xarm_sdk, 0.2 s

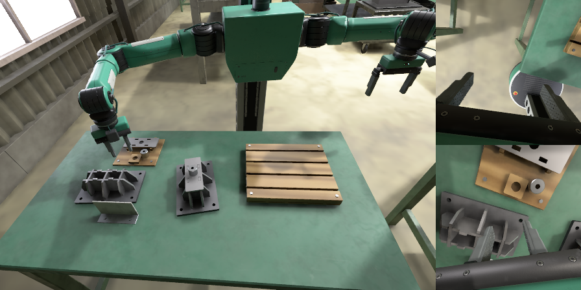R 549 -561 939, 0 0 -100, -42 91 0, 47. L 449 384 1049, -1 0 -100, 0 -100 0, 110. Base. Camera 1129 -200 1476, -73 -2 -68, 3 100 -6
right.set_servo_cartesian([548.6, -561.2, 938.9, 179.9, 0.1, -155.2])
right.set_gripper_position(361)
left.set_servo_cartesian([449.4, 384.2, 1049.4, 179.8, 0.4, 0.0])
left.set_gripper_position(850)
base.move(0.0, 0.0, 0.0)

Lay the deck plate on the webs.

right.set_servo_cartesian([521.9, -562.5, 939.9, 179.9, 0.1, -146.2])
right.set_gripper_position(407)
left.set_servo_cartesian([449.6, 384.2, 1049.2, 179.7, 0.4, 0.0])
